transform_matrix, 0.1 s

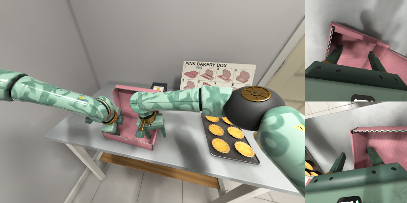R 487 60 31, 5 -27 -96, -11 95 -28, 66. L 506 260 31, 41 4 -91, 91 10 41, 77. Base. Head 12 37. Camera 197 19 457, 78 16 -61, 20 -98 0
right matrix: -0.993 -0.109 0.049 0.487 -0.118 0.954 -0.274 0.060 -0.017 -0.278 -0.961 0.031; gripper: 0.066
left matrix: -0.106 0.906 0.411 0.506 0.994 0.099 0.039 0.260 -0.006 0.413 -0.911 0.031; gripper: 0.077
base: 0.000 0.000 0.000
head: 0.205 0.651

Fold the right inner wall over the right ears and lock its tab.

right matrix: -0.920 -0.343 0.187 0.494 -0.391 0.826 -0.407 0.057 -0.015 -0.448 -0.894 0.042; gripper: 0.076
left matrix: -0.113 0.901 0.419 0.506 0.994 0.105 0.042 0.260 -0.006 0.421 -0.907 0.022; gripper: 0.079
